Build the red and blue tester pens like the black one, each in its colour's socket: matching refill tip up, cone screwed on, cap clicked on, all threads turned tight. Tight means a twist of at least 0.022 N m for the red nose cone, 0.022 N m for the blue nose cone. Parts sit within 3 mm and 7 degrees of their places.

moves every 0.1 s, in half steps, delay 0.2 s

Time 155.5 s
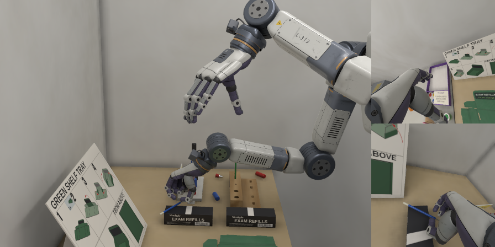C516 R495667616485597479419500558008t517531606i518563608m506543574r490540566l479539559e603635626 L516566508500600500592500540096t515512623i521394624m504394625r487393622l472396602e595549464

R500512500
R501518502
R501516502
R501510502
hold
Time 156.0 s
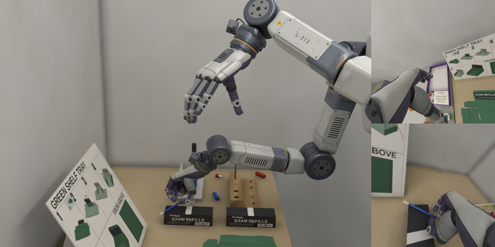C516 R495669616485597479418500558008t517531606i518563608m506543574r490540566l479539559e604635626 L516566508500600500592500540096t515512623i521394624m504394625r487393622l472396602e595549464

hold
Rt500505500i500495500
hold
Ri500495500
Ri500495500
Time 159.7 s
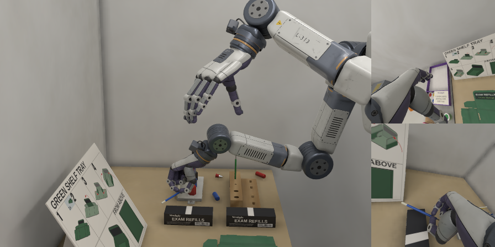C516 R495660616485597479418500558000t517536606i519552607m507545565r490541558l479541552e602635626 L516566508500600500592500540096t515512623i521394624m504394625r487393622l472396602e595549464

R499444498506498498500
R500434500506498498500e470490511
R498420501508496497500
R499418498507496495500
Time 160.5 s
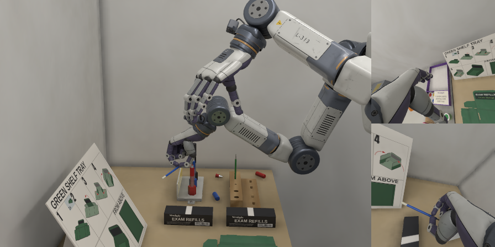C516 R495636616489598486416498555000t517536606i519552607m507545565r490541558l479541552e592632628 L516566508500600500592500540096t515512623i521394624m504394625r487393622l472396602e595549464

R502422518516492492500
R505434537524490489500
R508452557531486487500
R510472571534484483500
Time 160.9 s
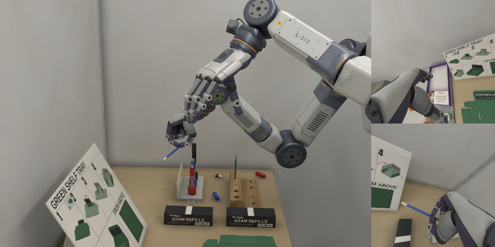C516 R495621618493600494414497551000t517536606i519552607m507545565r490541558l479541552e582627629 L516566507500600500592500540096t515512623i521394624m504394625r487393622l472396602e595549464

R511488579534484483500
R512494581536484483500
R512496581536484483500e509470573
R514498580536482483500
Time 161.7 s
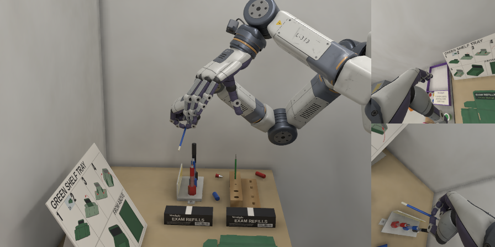C516 R500615648510592539405498530000t517536606i519552607m507545565r490541558l479541552e580616653 L516566508500600500592500540096t515512623i521394624m504394625r487393622l472396602e595549464

R514512580537482485500
R513514578537482485500t501505498i501497499r499501499
R512522570536482483500
R511532555536484483500
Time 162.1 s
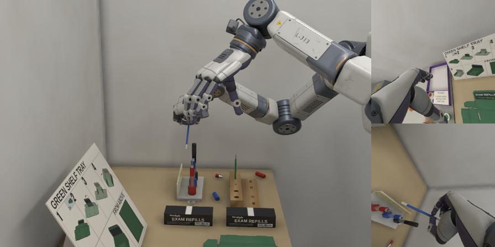C516 R503616664514578561402502520000t517536606i519552608m507545565r490542558l479541552e585611664 L516566508500600500592500540096t515512623i521394624m504394625r487393622l472396602e595549464

R508542533533486484500
R503544514526488489500
R501536502516492492500
R499524498511494496500
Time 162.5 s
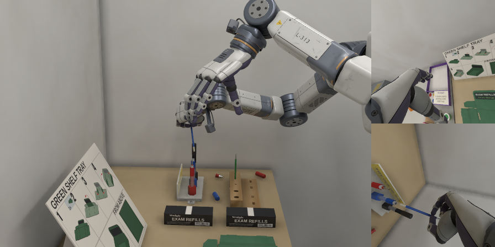C516 R505622674514561578401509511000t518537606i520553608m507545565r490542557l479541552e592606672 L516566508500600500592500540096t515512623i521394624m504394625r487393622l472396602e595549464

hold
R500504500
hold
hold
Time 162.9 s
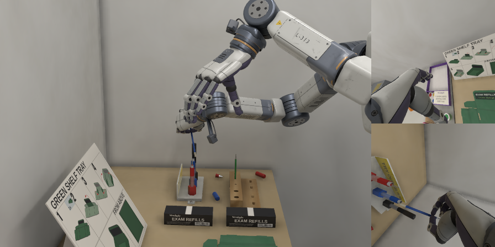C516 R505626674513555582401511508000t518537606i520553608m507545565r490542557l479541552e593606673 L516566508500600500592500540096t515512623i521394624m504394625r487393622l472396602e595549464

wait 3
R499502503498502501500
R498502507494502500500
R497504514490502501500
R495506521485502501500
R495508523484502502500
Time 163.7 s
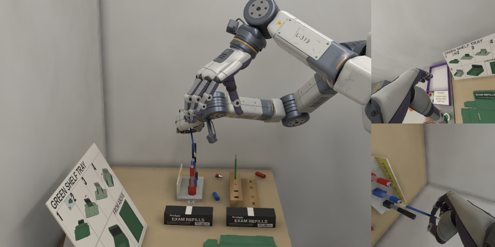C516 R504626675514557581401511509000t518537606i520553608m507545565r490542557l479541552e593607673 L516566508500600500592500540096t515512623i521394624m504394625r487393622l472396602e595549464

R495506523484502502500
R496504518486502503500
R497504514490502501500
hold
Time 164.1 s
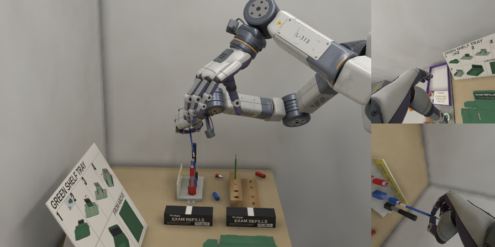C516 R504627678514564575401511509000t518537606i520553608m507545565r490542557l479541552e594607673 L516566508500600500592500540096t515512623i521394624m504394625r487393622l472396602e595549464

hold
hold
hold
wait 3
R498502501
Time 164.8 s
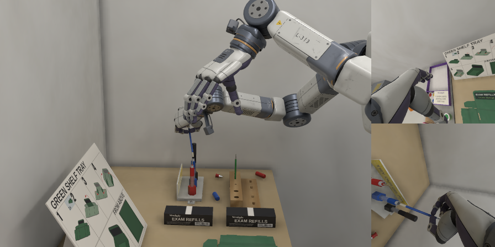C516 R503628680514568572401511509000t518537606i520553608m507545565r490542557l479541552e595607673 L516566508500600500592500540096t515512623i521394624m504394625r487393622l472396602e595549464

R498504501
R500506500t501503499i500496497
R500506500
R501506502
R499506504
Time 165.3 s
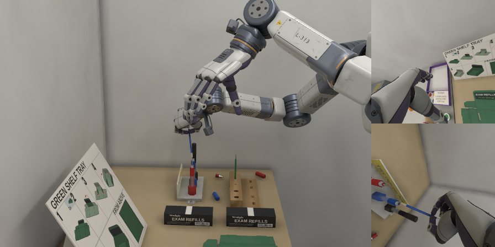C516 R503629680514568572401511509000t518536607i519552608m507545565r490542557l479541552e595607673 L516566508500600500592500540096t515512623i521394624m504394625r487393622l472396602e595549464

R499506504
R499504503503500501500
R501500496510500503500t500504498i501496498
R503498490514500503500e499496504
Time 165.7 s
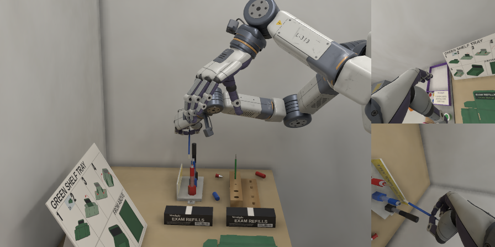C516 R503630681514568572401511509000t518536607i519552608m507545565r490542557l479541552e595607673 L516566508500600500592500540096t515512623i521394624m504394625r487393622l472396602e595549464

R503496486517500505500
R505496485519500506500
R506496481522500507500
R507496478524500508500
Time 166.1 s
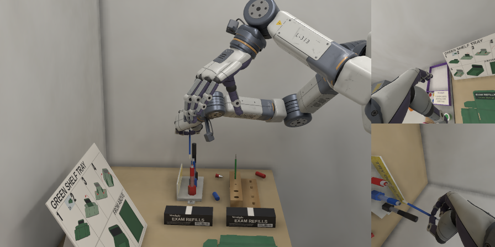C516 R503629679513561578401507510000t518536607i520552608m507545565r490542557l479541552e595607673 L516566508500600500592500540096t515512623i521394624m504394625r487393622l472396602e595549464

R505496479524500508500
R505500479524500506500
R504502482521500505500
R505502485518502504500
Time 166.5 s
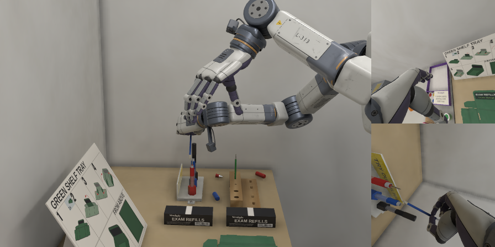C516 R504628676510549586401501511000t518536607i520552608m507545565r490542557l479541552e595608673 L516566508500600500592500540096t515512623i521394624m504394625r487393622l472396602e595549464

R503500490512500504500
hold
hold
hold
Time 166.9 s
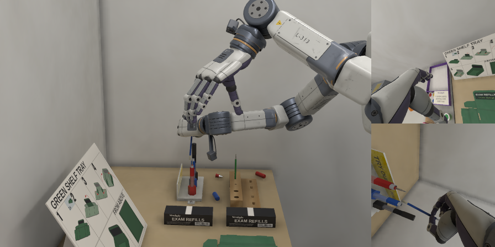C516 R505628673509540591401497511000t518536607i520552608m507545565r490542557l479541552e594609671 L516566508500600500592500540096t515512623i521394624m504394625r487393622l472396602e595549464

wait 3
R500496500
R501492502
R498488505495500498500
R494488508489500493500
R491490512483498489500
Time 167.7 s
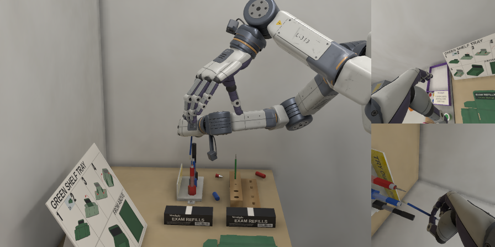C516 R505627673508540591401497511000t518536607i520552608m507545565r490542557l479541552e595609671 L516566508500600500592500540096t515512623i521394624m504394625r487393622l472396602e595549464

R489494517481496488500
R490498519478496487500
R490500519476496485500
R495504517476496485500
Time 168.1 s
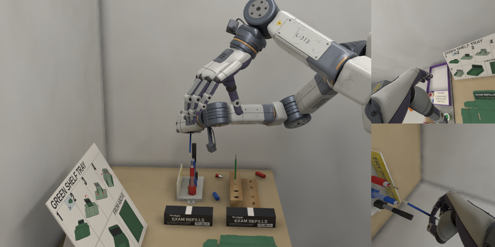C516 R504626675510548587401503510000t518536607i520552608m507545565r490542557l479541552e594607672 L516566508500600500592500540096t515512623i521394624m504394625r487393622l472396602e595549464

R498506513476496487500
R502510512476496487500
R501508510479496488500
R501508510484498491500e501492508
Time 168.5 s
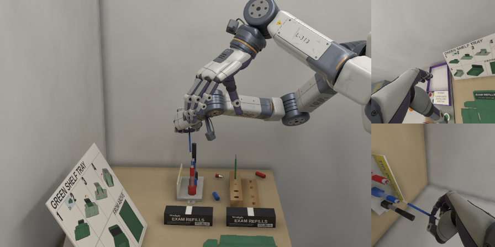C516 R503627678513560579401514506000t518536607i520552608m507545565r490542557l479541552e594606674 L516566508500600500592500540096t515512623i521394624m504394625r487393622l472396602e595549464

R500506506490498495500
R499504504495500498500
hold
R500500500t499505497i500497498
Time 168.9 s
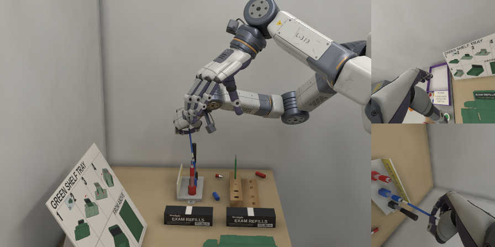C516 R503629680515567572402520502000t518536607i520552608m507545565r490542557l479541552e594605675 L516566508500600500592500540096t515512623i521394624m504394625r487393622l472396602e595549464

hold
hold
hold
hold
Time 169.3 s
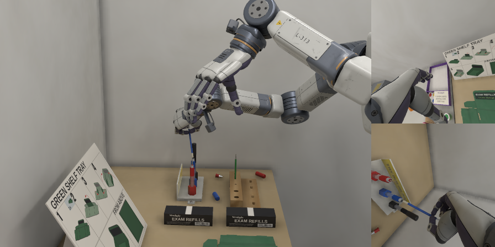C516 R503629680516568572402520502000t518537606i519552608m507545565r490542557l479541552e594605675 L516566508500600500592500540096t515512623i521394624m504394625r487393622l472396602e595549464

R497504499501498496500
R496508499502496493500
R494508502
R495506504501498497500
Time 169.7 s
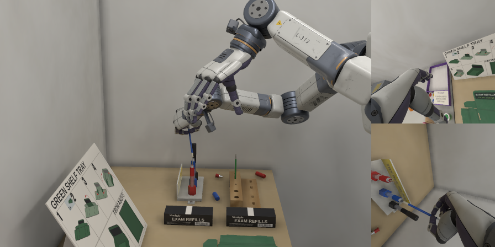C516 R503629680516568572402521502000t517537606i519553608m507545565r490542557l479541552e594605675 L516566508500600500592500540096t515512623i521394624m504394625r487393622l472396602e595549464

R497504503502500499500
R500502500504500501500
R502500495508500504500
R504498492510500505500
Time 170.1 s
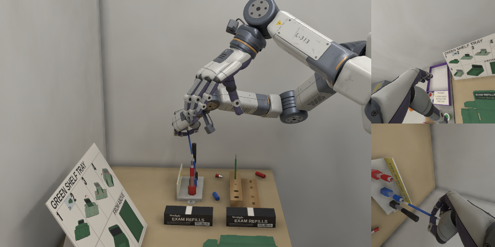C516 R502630680517566573403524501000t517537606i519553608m507545565r490542557l479541552e593604675 L516566508500600500592500540096t515512623i521394624m504394625r487393622l472396602e595549464

R504498492510500505500
hold
hold
hold
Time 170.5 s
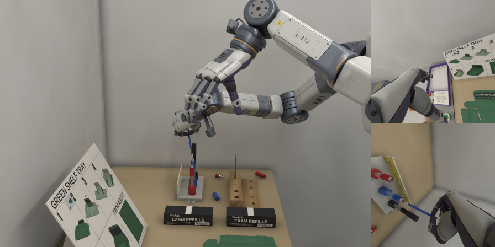C516 R503630679515563577402521502000t517537606i519553608m507545565r490542557l479541552e593605675 L516566508500600500592500540096t515512623i521394624m504394625r487393622l472396602e595549464

hold
R499498503
R499494503
R498490505497500499500
R498488505495500498500
R497488510490500495500
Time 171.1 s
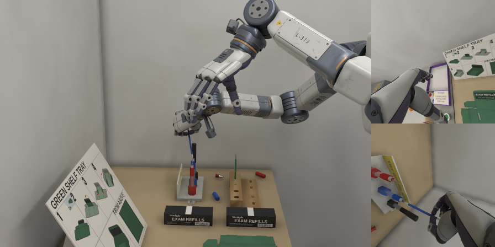C516 R503629679515562577402521502000t517537606i519553608m507545565r490542557l479541552e593604675 L516566508500600500592500540096t515512623i521394624m504394625r487393622l472396602e595549464

R497490510485500495500
R499494504485500495500
R501498497488500496500
R502500493490500497500
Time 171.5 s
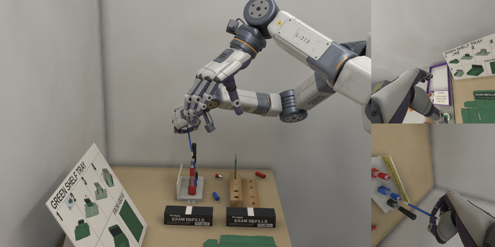C516 R502627681516566573403523501000t517537606i519553608m507545565r490542557l479541552e592603675 L516566508500600500592500540096t515512623i521394624m504394625r487393622l472396602e595549464

R502502493493500498500
R502502493
R502502495
hold
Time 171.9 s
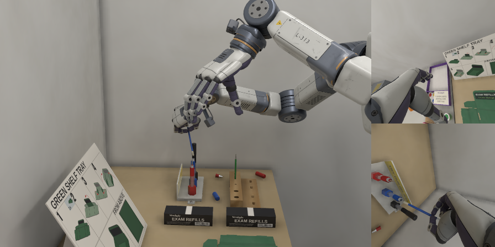C516 R502627680518570569403525499000t517537606i519553608m507545565r490542557l479541552e592604675 L516566508500600500592500540096t515512623i521394624m504394625r487393622l472396602e595549464

R501502497
Rt501504498i501495498
hold
hold
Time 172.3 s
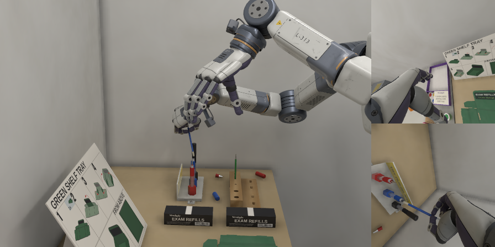C516 R503628679518571568403525499000t517537606i519553608m507545565r490542557l479541552e592604675 L516566508500600500592500540096t515512623i521394624m504394625r487393622l472396602e595549464

hold
R501500502498502501500
R503502501495504504500
R503504501
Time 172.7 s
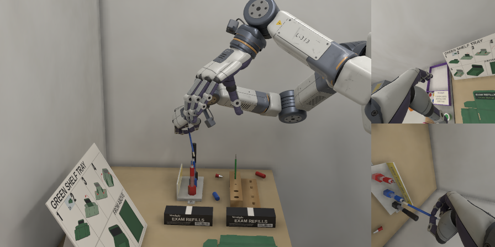C516 R503628679518571568403525499000t518537606i519552608m507545565r490542557l479541552e592604675 L516566508500600500592500540096t515512623i521394624m504394625r487393622l472396602e595549464

R500506500496500501500
R499504503
R499504503
hold
